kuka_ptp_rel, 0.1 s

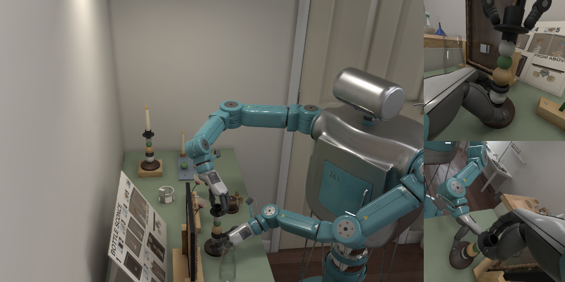R joints 97 53 -91 85 122 -68 -62, 520 -233 187, 0 1 -100, 6 100 1, 36, tips 14 21 124, 23 73 125, 6 72 125. L joints 52 -18 -87 56 -24 -58 144, 520 -232 30, 40 -67 -62, -90 -42 -12, 54, tips 16 -12 125, 21 -81 125, 4 -81 125. Torso joints 279. Base. Camera 1235 632 1068, -54 -69 -48, -79 61 2

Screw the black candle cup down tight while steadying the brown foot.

R: PTP_REL {A1 0.07, A2 -0.08, A3 -0.05, A4 -0.13, A5 -0.02, A6 -0.19, A7 -0.07}
R: GRIP(36.2)
L: GRIP(53.7)
